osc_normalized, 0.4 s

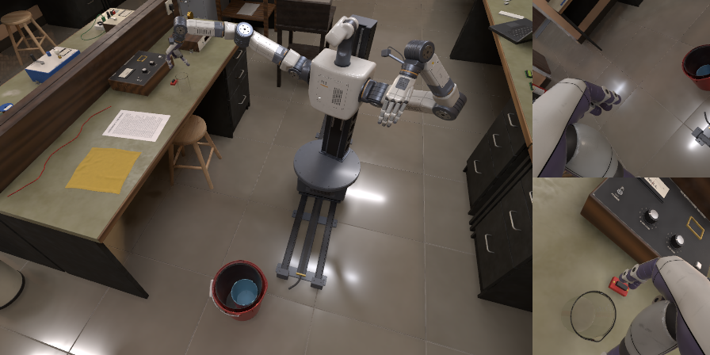R 373 -821 920, -8 22 -97, 33 -91 -24, 96, tips 15 -9 124, 23 103 125, 7 103 125, -10 40 66, -21 39 60. L 420 340 1119, 0 0 -100, -100 0 0, 96, tips 15 12 123, 21 -106 124, 4 -106 125, -13 -107 122, -28 -104 102. Base. Camera 1426 498 1873, -52 -37 -77, -56 83 -2

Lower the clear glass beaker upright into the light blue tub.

[0.023, 0.011, -0.164, 0.000, 0.000, 0.000, -1.00, 0.000, 0.000, 0.000, 0.000, 0.000, 0.000, 0.000, 0.000, 0.000, 0.000, 0.000, 0.000, 0.000, 0.000, 0.000, 0.000, 0.000, 0.000, 0.000, 0.000, 0.000, -1.00, 0.000, 0.000, 0.000, 0.000, 0.000, 0.000, 0.000, 0.000, 0.000, 0.000, 0.000, 0.000, 0.000, 0.000, 0.000, 0.000, 0.000, 0.000]
